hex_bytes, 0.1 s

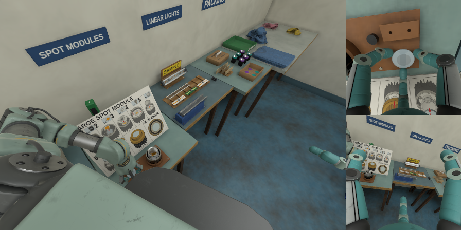R 352 271 158, -63 8 77, 77 22 61, 142, tips 0 -82 147, 71 41 147, -71 41 147. L -210 729 237, -1 100 0, -37 0 -93, 46, tips 0 30 147, 27 -16 147, -27 -16 147. Base. Head 25 50. Camera 757, 0 77 64, 100 0 0

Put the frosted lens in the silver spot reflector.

800800800800800800000800800800800800800800800800800800800800800800CDC80082381A8177F581A7DD7F6819800800800800800
